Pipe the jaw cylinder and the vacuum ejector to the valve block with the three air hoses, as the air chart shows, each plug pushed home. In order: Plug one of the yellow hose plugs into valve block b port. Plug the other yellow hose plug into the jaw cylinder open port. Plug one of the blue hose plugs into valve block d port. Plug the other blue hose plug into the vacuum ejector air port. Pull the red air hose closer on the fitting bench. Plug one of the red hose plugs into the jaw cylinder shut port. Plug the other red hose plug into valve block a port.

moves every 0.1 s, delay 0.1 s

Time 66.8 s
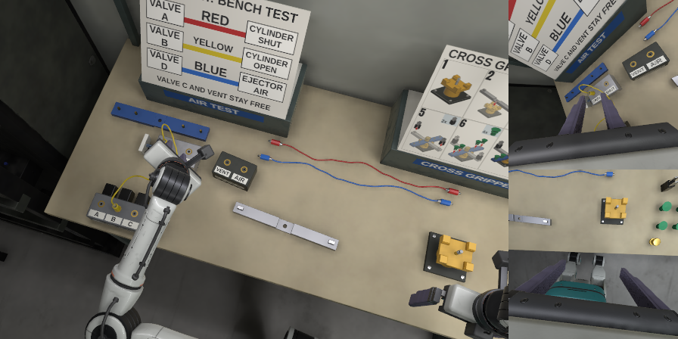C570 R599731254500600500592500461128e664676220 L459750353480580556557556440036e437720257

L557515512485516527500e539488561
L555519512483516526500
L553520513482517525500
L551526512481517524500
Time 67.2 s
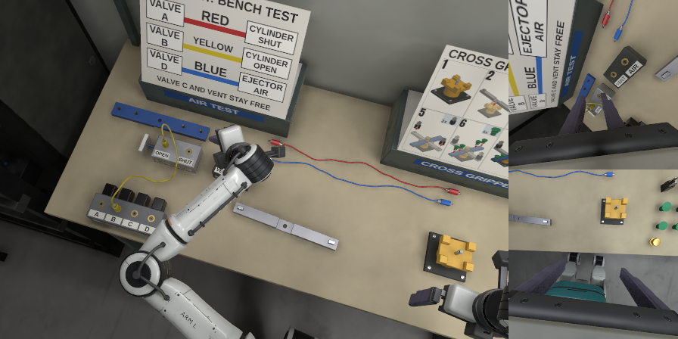C570 R599731254500600500592500461128e664676220 L483757358459580544515553417036e458716283

L549530512480516523500
L544535511478515521500
L538540510477514520500
L528540507481512516500e556513517
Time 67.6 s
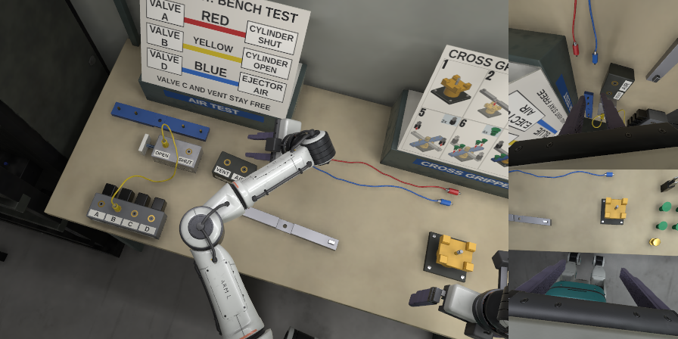C570 R599731254500600500592500461128e664676220 L503771363441575530480522405036e487719299

L516536504486509510500e537514508
L506525502492506505500e518510503
L502512501497503502500
hold
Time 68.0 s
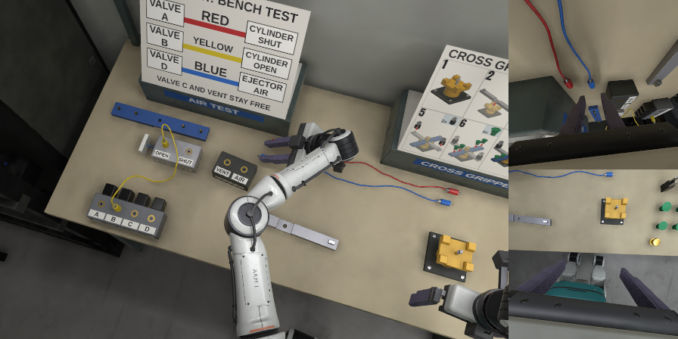C570 R599731254500600500592500461128e665676220 L509784365433571523467500406036e498723302

hold
hold
hold
L500508500
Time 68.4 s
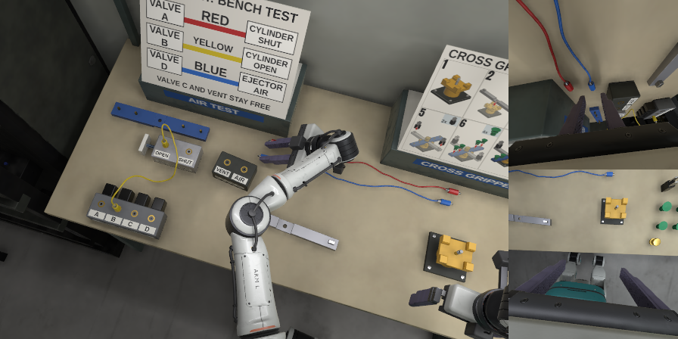C570 R599731254500600500592500461128e665676220 L510784365433571523467500406036e498723302

L500515500
L500518500
L500517501
L499512500
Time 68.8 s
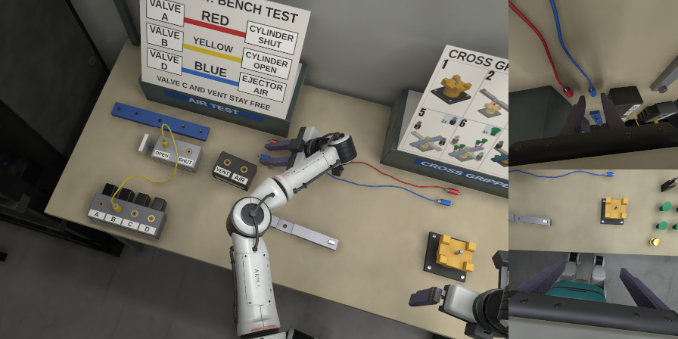C570 R599731254500600500592500461128e665676220 L510790365433571523467500406036e499727302

L500507500
L500503500
hold
hold
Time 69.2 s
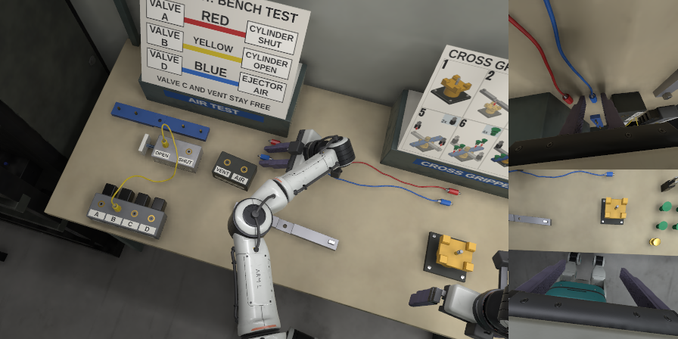C570 R599731254500600500592500461128e665676220 L509793365433570523467500406036e499727302

L500501500500500500464
hold
hold
hold
hold
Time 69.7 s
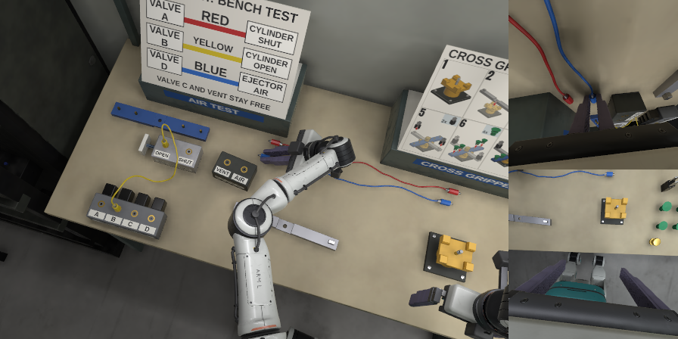C570 R599731254500600500592500461128e665676220 L510793365433570524467500406015e499727302

hold
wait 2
L499486500502499497500
L498469499505498494500
L493456496510495487500
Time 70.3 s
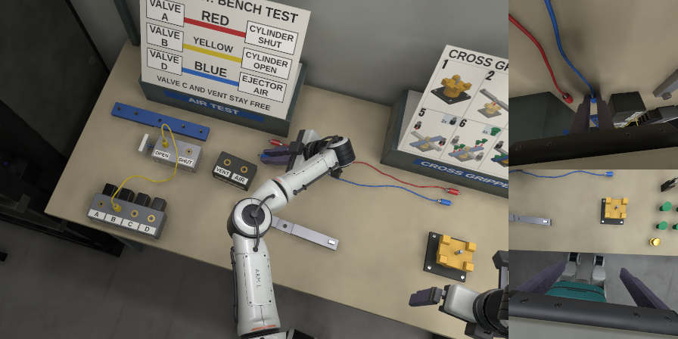C570 R599731254500600500592500461128e665676220 L509788365435572525468504405015e495724301

L486453491514492481500e444475484
L474460483515491477500e430482473
L464470476515490476500
L456479473513489475500
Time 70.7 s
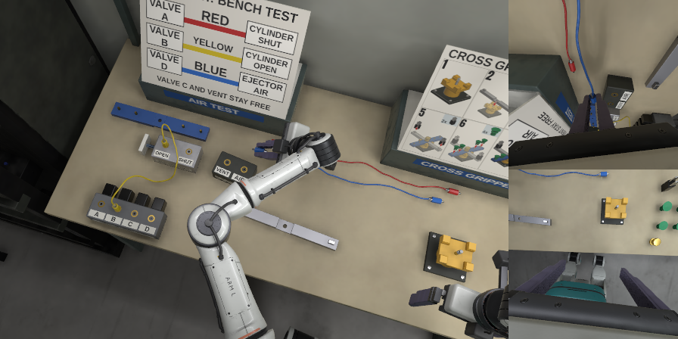C570 R599731254500600500592500461128e665676220 L501770359455582536483531407015e466717290

L454486471511488474500
L453491470510488474500
L453494470508488473500
L453496470506488472500
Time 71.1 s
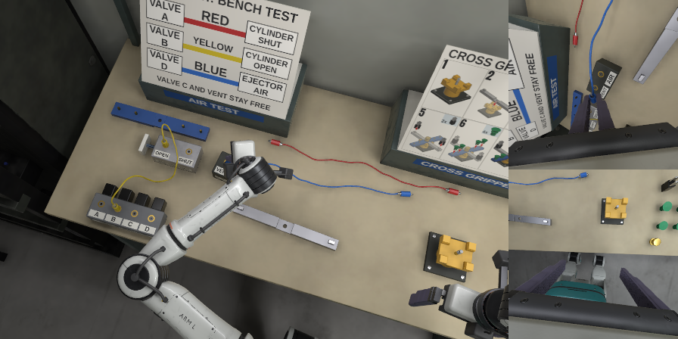C570 R599731254500600500592500461128e665676220 L481765347481587545515548414015e439721260

L453498470505489472500e473514419
L453500470504489473500e484518426
L453502470502489472500e493519433
L453505470500489472500e500521447
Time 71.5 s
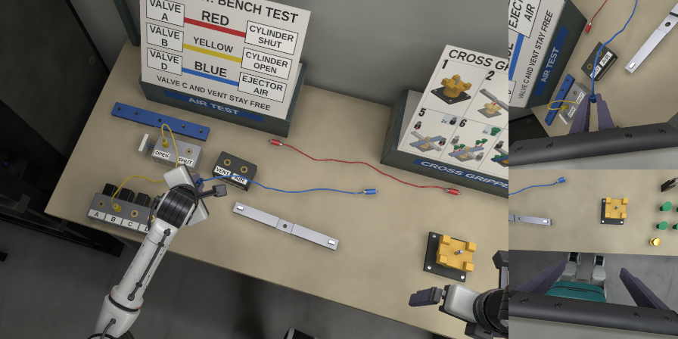C570 R599731254500600500592500461128e665676220 L460764333510586551549540423015e431728227

L453507471499489472500
L455511472497490472500
L459516475496492474500
L471521483497495483500
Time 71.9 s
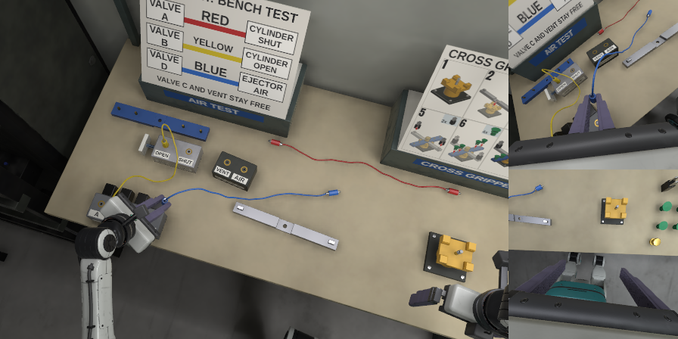C570 R599731254500600500592500461128e665676220 L438769319541574553573507433015e432736214

L483523491498497491500
L493515497
L498505499
hold
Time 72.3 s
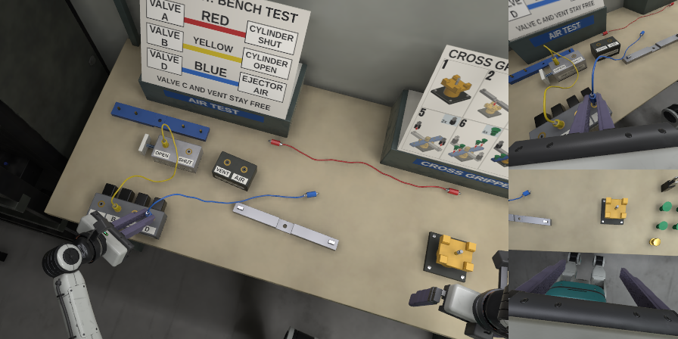C570 R599731254500600500592500461128e665676220 L433775317546572553575500434015e433738213

hold
L499503500
L499507500
L500507500
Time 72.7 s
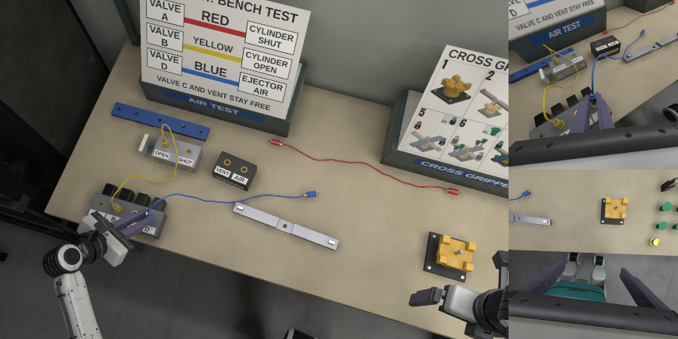C570 R599731254500600500592500461128e665676220 L433777317545572553575500434015e433738213

L500507500
L500509499
L499512499
L499516499
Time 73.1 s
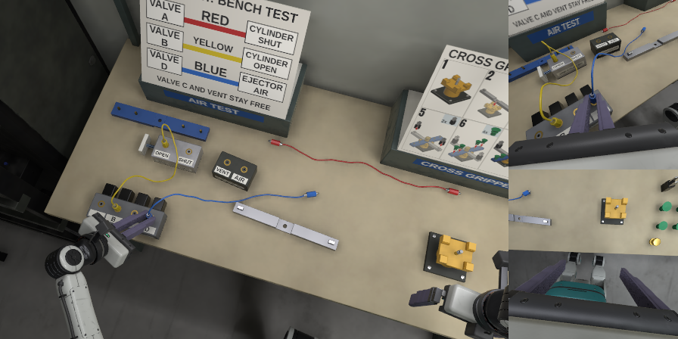C570 R599731254500600500592500461128e665676220 L433779317545571553576501435015e433739213

L498519498
L498519498
L499514498
L499507499
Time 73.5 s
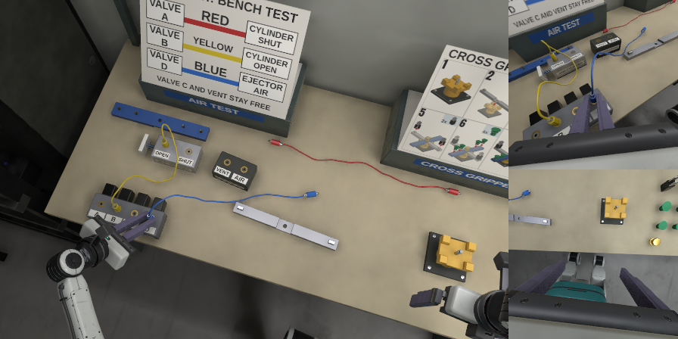C570 R599731254500600500592500461128e665676220 L433780317546569555576501435015e434740212

L500501500
L500499500e499499503
hold
hold
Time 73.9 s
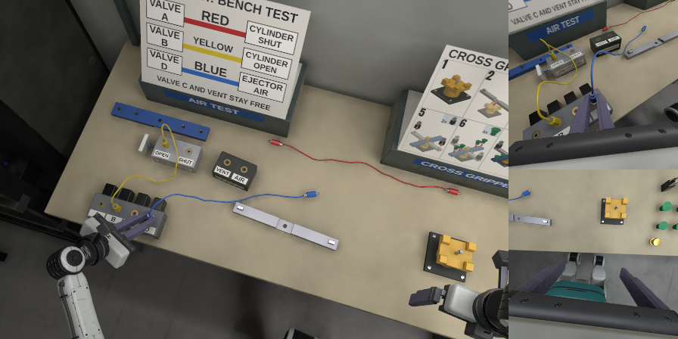C570 R599731254500600500592500461128e665676220 L433780317545572553576500434015e433740213

hold
hold
hold
hold
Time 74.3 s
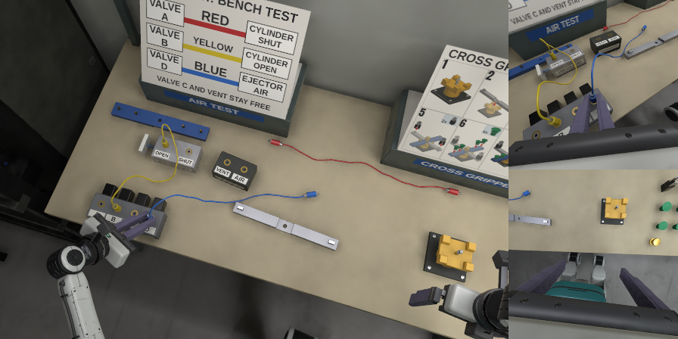C570 R599731254500600500592500461128e664676220 L433780317545572553576500434015e433740213

hold
L500499500500500500516
hold
hold
hold
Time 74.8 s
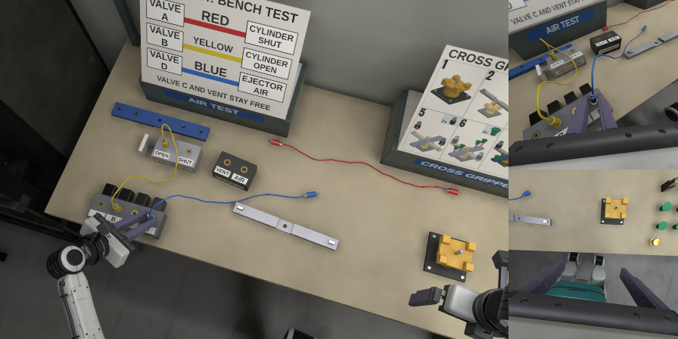C570 R599731254500600500592500461128e664676220 L433780317545572553576500434031e433740213

hold
hold
L498493496
L495478490
L503465487495496495500
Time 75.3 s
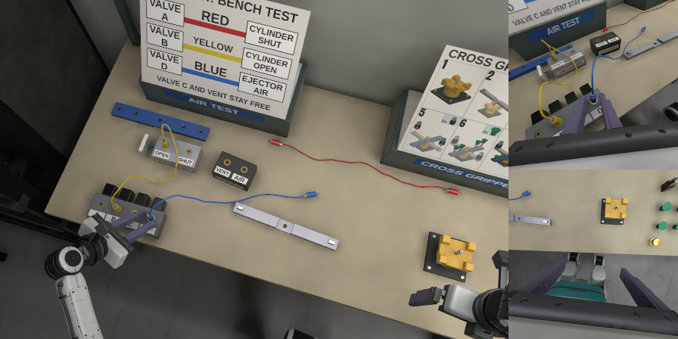C570 R599731254500600500592500461128e664676220 L432776315545572553576500434031e433739212

L520458488488488488500
L538461494482481483505
L550470501478478480500
L558480507477477479500
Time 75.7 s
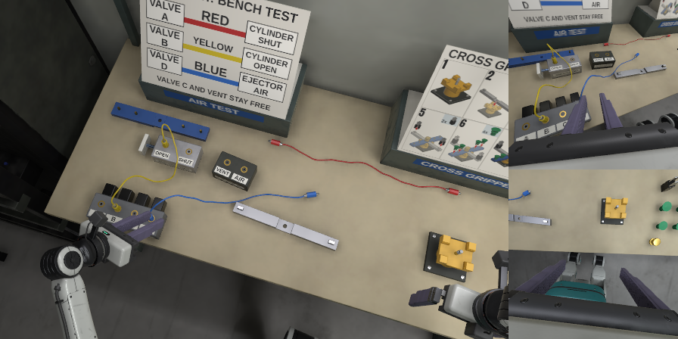C570 R599731254500600500592500461128e664676220 L447759312549573547586468460031e432731211

L561488511476477479500e497488513
L562493512476477480500
L562497514476477481500
L562501515475477482500
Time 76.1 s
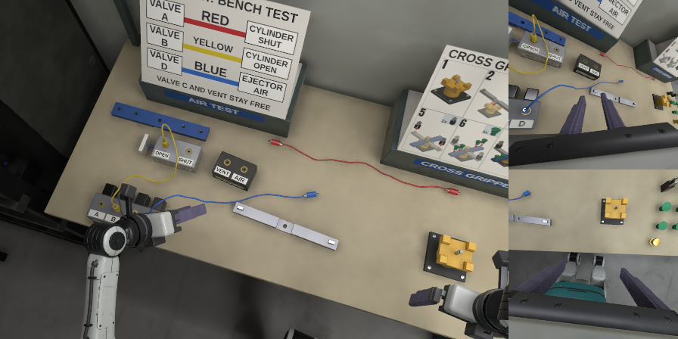C570 R599731254500600500592500461128e665675220 L474756317555574539578438507036e431724219

L561503515474477483500
L561506516474477484500
L560509517474476485500e504496542
L559512517473476486500e507500545
